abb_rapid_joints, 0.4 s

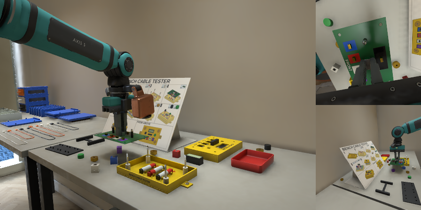R joints -22 -7 112 0 75 102, 536 198 93, 0 1 -100, 98 17 0, 11. Camera 160 -493 281, 61 78 -13, 79 -62 -3
MoveAbsJ [-22.4,-7.1,112.1,0.5,75.0,102.3], vmax, fine, tool0;
g_MoveTo 11.0;

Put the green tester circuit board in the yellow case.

MoveAbsJ [-7.8,-10.3,115.1,-0.1,75.2,87.9], vmax, fine, tool0;
g_MoveTo 0.0;
